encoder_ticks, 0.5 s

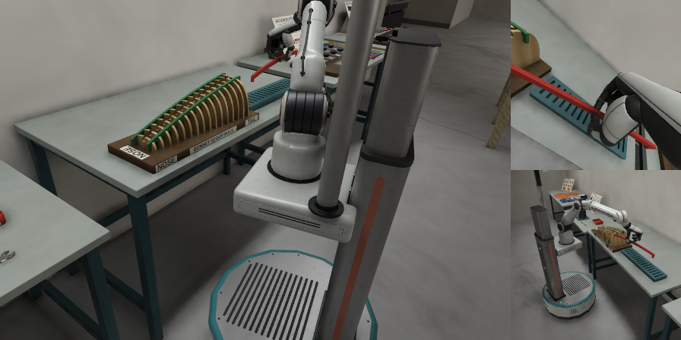R joints 77 40 59 13 80 -102, 338 -663 994, -1 -3 -100, 99 -16 -1, 0, tips 25 51 154, 26 77 156, 9 64 90, -14 60 80, -31 59 72. Torso joints 450. Base. Camera -116 890 1381, 28 -81 -51, -93 -35 6
2928,2503,2723,2196,2962,893,0,25,51,154,26,77,156,9,64,90,-14,60,80,-31,59,72,450,0,0,2048

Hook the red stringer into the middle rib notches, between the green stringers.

2883,2360,2859,2198,2919,951,0,25,56,152,27,72,154,9,64,90,-15,60,80,-31,59,72,450,0,0,2048
